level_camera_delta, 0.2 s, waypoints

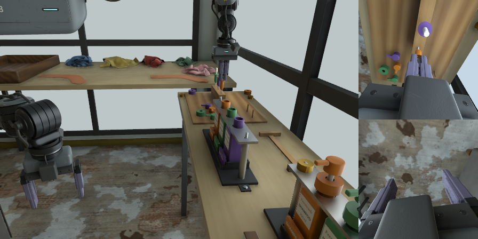R -297 413 471, 0 100 0, -93 0 -37, 94. L 183 239 994, 0 100 0, 100 0 8, 7. Base. Camera 1163, 0 40 92, 100 -1 0

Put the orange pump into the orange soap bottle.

R500500500 L500470500500501500493 B500500500
